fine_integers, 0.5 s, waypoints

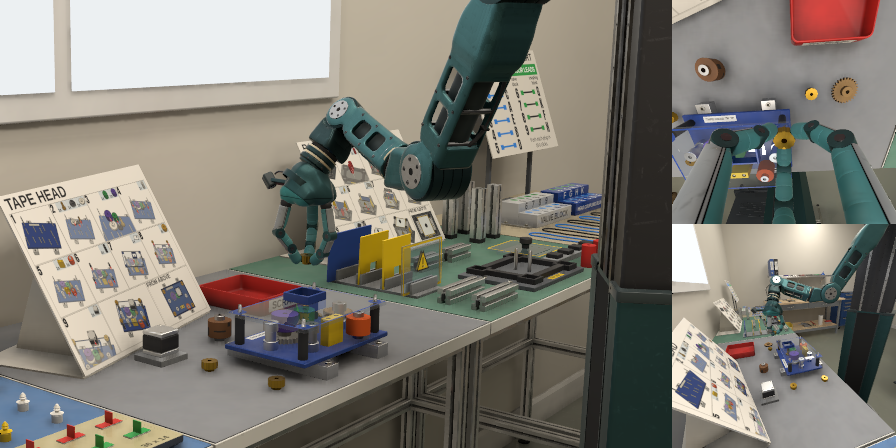R 385 -322 988, 1 0 -100, -90 -43 0, 19, tips 0 -18 152, 15 9 151, -16 9 152. Base. Camera 201 1552 1401, 7 -98 -19, -100 -8 3
38517,-32169,98805,-26551,16776,-124,1921,0,-1777,15182,1543,891,15148,-1570,906,15187,0,0,0

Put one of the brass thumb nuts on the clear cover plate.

37311,-31022,98940,-28412,13430,-20,477,0,-641,14615,249,123,14441,-70,-94,14287,-1,1,0
